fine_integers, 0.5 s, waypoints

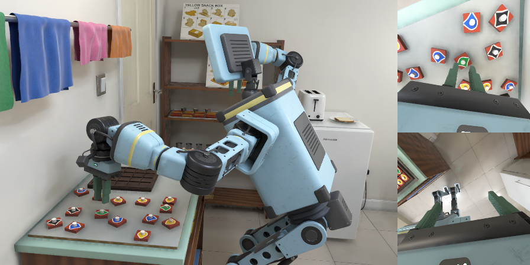R 310 -300 1133, 0 0 -100, 0 -100 0, 110. L 381 634 928, 2 8 -100, 98 -18 0, 26. Base. Camera -266 1342 1392, 41 -87 -27, -90 -43 3
31044,-29993,113312,-31412,-6,-15,11000,38068,63375,92790,-23776,-19781,-996,2570,0,0,0

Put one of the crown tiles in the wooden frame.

31076,-30008,113297,-31415,-9,-13,11000,37983,63681,90751,-23738,-19764,-1005,2552,-9,18,0
